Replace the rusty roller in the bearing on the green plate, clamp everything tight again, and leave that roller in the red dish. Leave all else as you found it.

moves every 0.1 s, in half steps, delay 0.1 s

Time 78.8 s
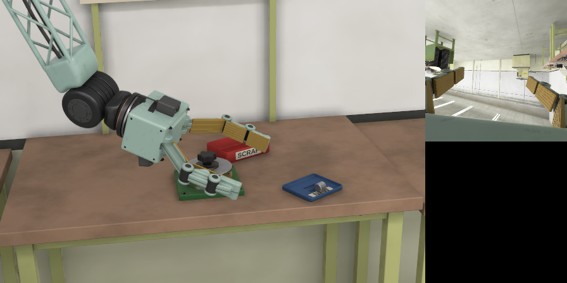C521 R515629548590532471533492594176e383499561

hold
B503500500
B512500500
B524500500
B537500500
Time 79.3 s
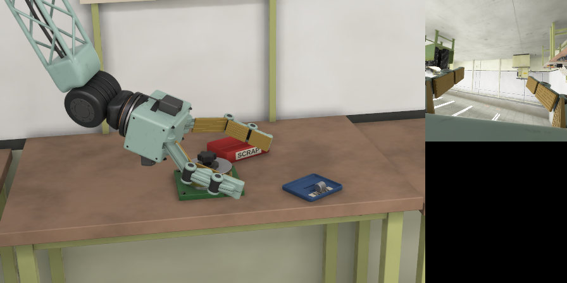C521 R518628548590532471533492594176e384499561

B547500500
B554501500
B559501501
B562500501
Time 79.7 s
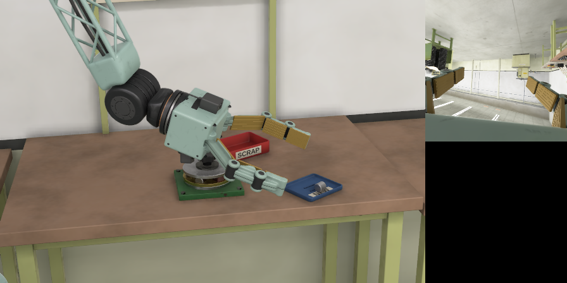C521 R538629551590532471533492594176e402499564

B562500500
B560500500
B554500500
B546500500
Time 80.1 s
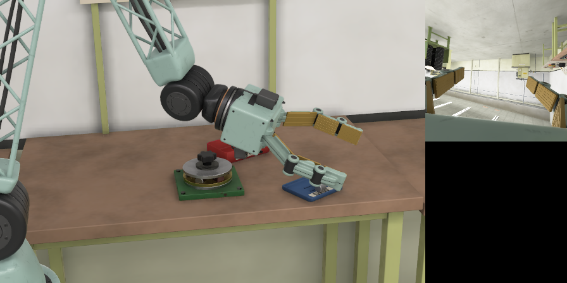C521 R561629555590532471533492594176e428499567

B536500500
B525500501
B513500500
hold
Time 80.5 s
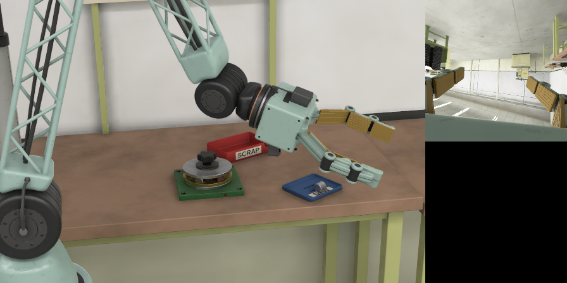C521 R578629557590532471533492594176e444499570

hold
hold
hold
hold
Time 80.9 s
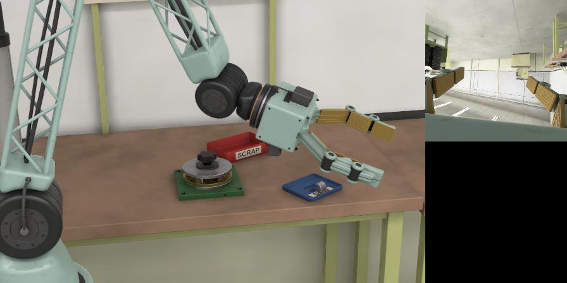C521 R578629557590532471533492594176e445499570

hold
B500500501
B500500506
B500500515
B500500527
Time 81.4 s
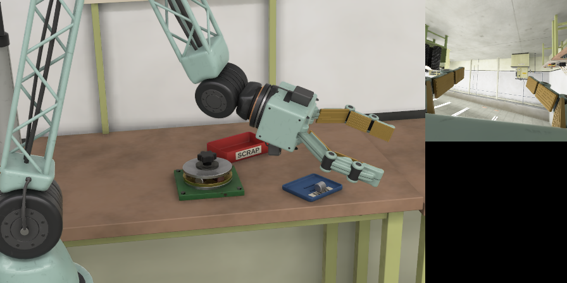C521 R578629559591532472532492595176e445499570

B500500538
B500500547
B500500555
B500500563
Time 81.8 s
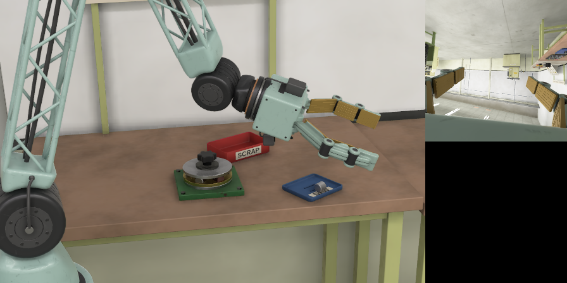C521 R577629580593532483521492597176e444499575

B500500570
B500500576
B500500579
B500500582
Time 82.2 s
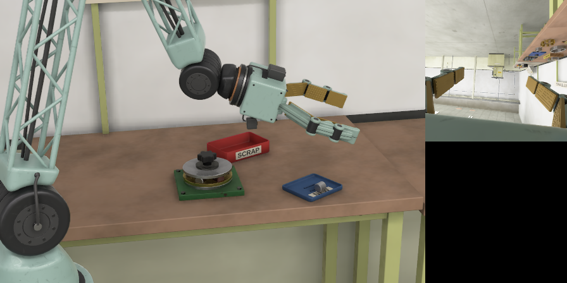C521 R569629617595532502501492600176e440499584

B500500583
B500500582
B500500580
B500500577
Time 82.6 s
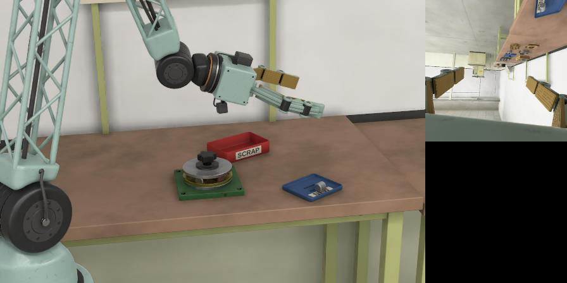C521 R550629657592532524477492597176e433499594

B500500572
B500500566
B500500559
B500500551
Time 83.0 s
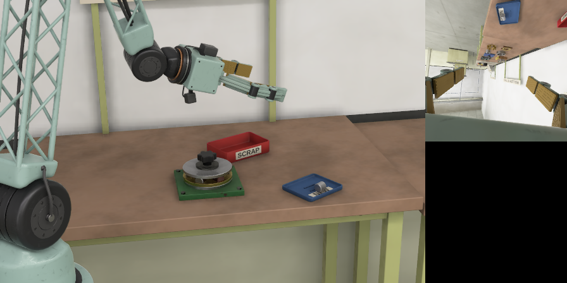C521 R527629686585532542458492590176e425499601

B500500541
B500500531
B500500520
B500500509
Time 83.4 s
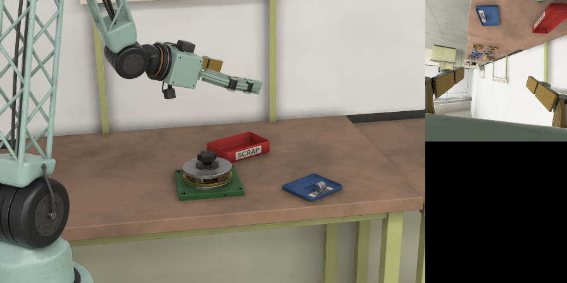C521 R512629700579532552448492585176e420499605

hold
hold
R497508503510508508495 B500500500
R493518508519516518487
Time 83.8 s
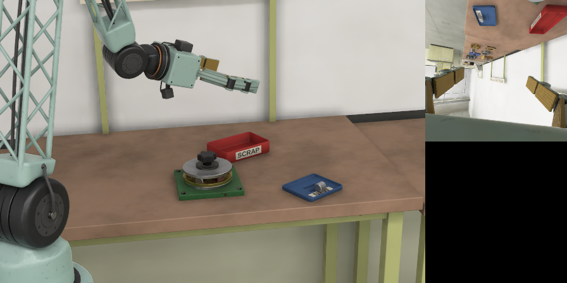C521 R511629701578532553446492584176e419499605

R487526517529524526500
R487528517537532531484
R485526516541536533500
R485522516543536533495
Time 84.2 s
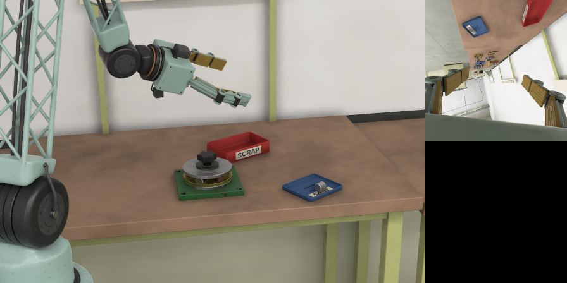C521 R509634704582536545469462587156e419500611

R487520512544536531500
R488520515544538530495
R488520515544540530500
R489516513544540530496
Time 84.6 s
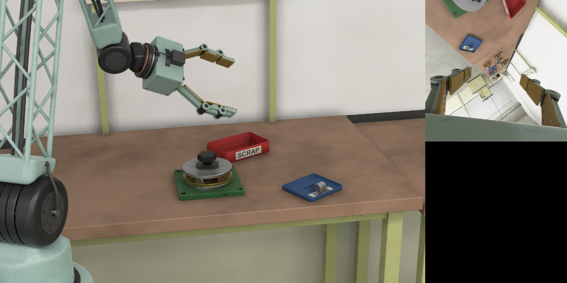C521 R506638707584541535504431572146e417502618

R489514511543540527500
R489514511544540525496
R491514512545540523500
R492514510545540523496
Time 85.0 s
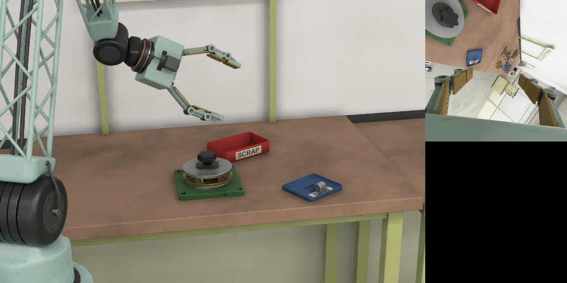C521 R504641709584548524536416540138e415504623

R489514511545542523500
R489512511545544523496
R491512512543544521500
R492514510543544521496
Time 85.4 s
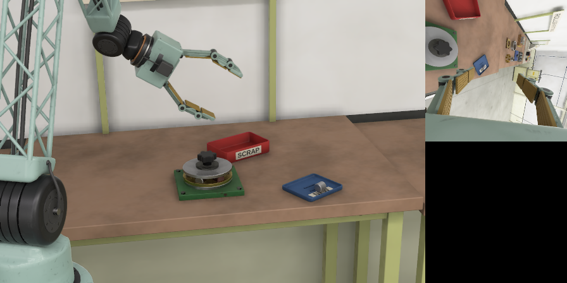C521 R502644712582555515556417496129e415505627

R492514510542546520500
R493512508542546520496
R492514510542546520500
R492514510542548520496
